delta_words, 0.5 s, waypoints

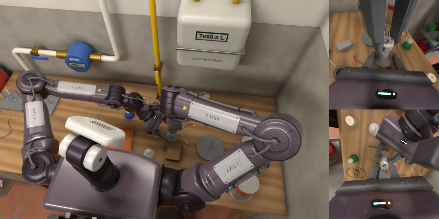R -3 813 432, -4 100 0, -14 -1 99, 26. L -4 878 432, 72 56 -40, -49 0 -87, 48. Camera 1756, -3 85 53, 100 4 0

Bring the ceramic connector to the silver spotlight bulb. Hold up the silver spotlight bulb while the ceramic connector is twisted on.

R right 1 down 7 tipaway 0 close 26 L right 0 close 10
